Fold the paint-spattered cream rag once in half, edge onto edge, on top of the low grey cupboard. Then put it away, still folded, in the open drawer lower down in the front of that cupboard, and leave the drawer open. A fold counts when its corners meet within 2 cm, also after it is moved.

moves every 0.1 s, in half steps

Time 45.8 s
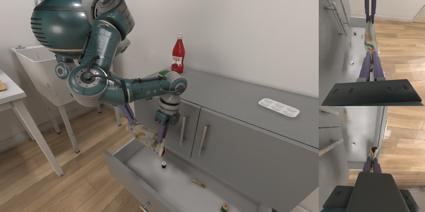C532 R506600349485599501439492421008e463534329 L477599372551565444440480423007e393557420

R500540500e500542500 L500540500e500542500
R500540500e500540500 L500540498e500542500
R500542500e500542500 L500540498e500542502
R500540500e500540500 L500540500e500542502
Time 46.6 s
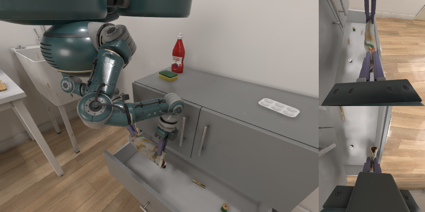C532 R506617349485599501439492421008e463551329 L477616372551565444440480423007e393575420

R500532500e500538498 L500534500e498542500
R500524500e500532498 L500526500e500536500
R500514500e500520498 L500514500e500522500
hold
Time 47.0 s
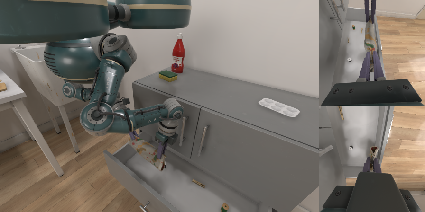C532 R506622349485599501439492421008e463558328 L477620372551565444440480423007e393582420

hold
hold
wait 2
E508498
E527494
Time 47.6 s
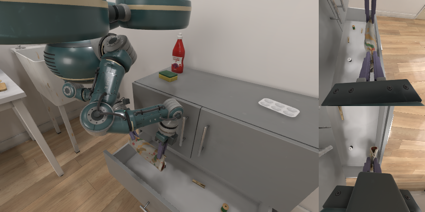C532 R506622349485599501439492421008e463558328 L477620372551565444440480423007e393582420

E555487
E585480
E614474
E638469
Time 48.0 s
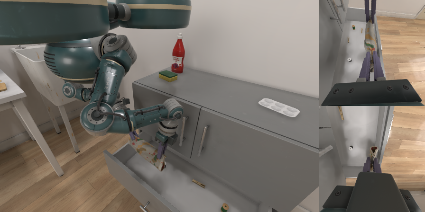C532 R506622349485599501439492421008e463558328 L477620372551565444440480423007e393582420

E656465
E666462
E669461
E664462
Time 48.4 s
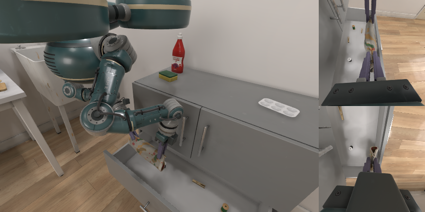C532 R506622349485599501439492421008e463558328 L477620372551565444440480423007e393582420

E651465
E632470
E606476
E576482
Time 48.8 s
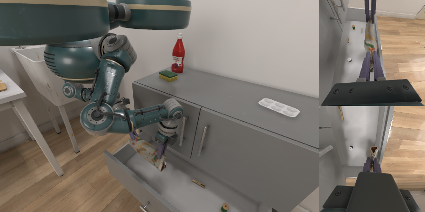C532 R506622349485599501439492421008e463558328 L477620372551565444440480423007e393582420

E544490
hold
hold
hold
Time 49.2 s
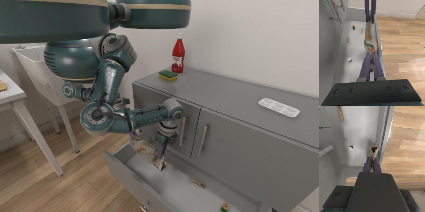C532 R506622349485599501439492421008e463558328 L477620372551565444440480423007e393582420

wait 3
R500502500
R500508500e498506500 L500506500e500506500
R500516500e498516500 L500518500e500516500
R500528500e500528500 L500530500e500530500
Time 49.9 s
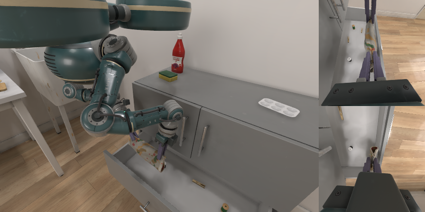C532 R506624349485599501439492421008e463559328 L477622372551565444440480423007e393583419

R500538500e500538500 L500538500e500540502
R500548500e500544500 L500546500e500544502
R500554500e498546502 L498554500e500544502
R500552500e498546502 L500552500e500542502
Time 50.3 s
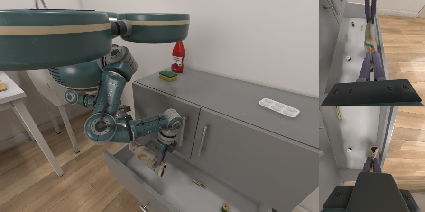C532 R506633349485599501439492421008e463568328 L477632372551565444440480423007e393592420

R500546502e498544502 L500546498e500544502
R502542502e500542500 L500542498e500544502
R502538500e500542500 L500540500e498542500
R500540500e498542500 L500540500e500542500
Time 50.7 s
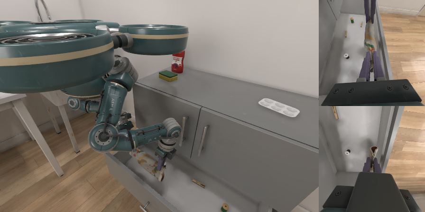C532 R506642349485599501439492421008e463577329 L477641372551565444440480423007e393601420

R500540500e498542500 L500540500e500542500
R500542500e498542500 L500542500e500542502
R500540500e500538498 L500540500e500542500
R500542500e500542498 L500542500e500544500
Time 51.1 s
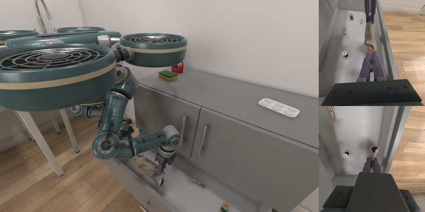C532 R506651349485599501439492421008e463586329 L477650372551565444440480423007e393609420

R500544500e498544500 L500544500e500544500
R500544500e498544500 L500544500e500544502
R500546500e498544500 L500544500e500544502
R500542500e500542500 L500542500e500544500
